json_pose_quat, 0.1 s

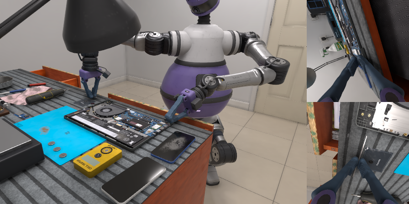R 245 -568 781, -7 -6 -100, 69 -72 0, 1. L 524 -267 784, 47 -79 -39, -20 33 -92, 0. Camera 1191 -418 1126, -92 13 -38, 13 99 1
{"right": {"position": [0.245, -0.568, 0.781], "rotation": [0.017, 0.928, 0.371, -0.045], "gripper": 0.001}, "left": {"position": [0.524, -0.267, 0.784], "rotation": [0.146, -0.221, 0.803, -0.534], "gripper": 0.000}}

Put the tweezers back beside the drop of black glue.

{"right": {"position": [0.245, -0.569, 0.777], "gripper": 0.000}, "left": {"position": [0.525, -0.267, 0.780], "rotation": [0.147, -0.222, 0.804, -0.531]}}
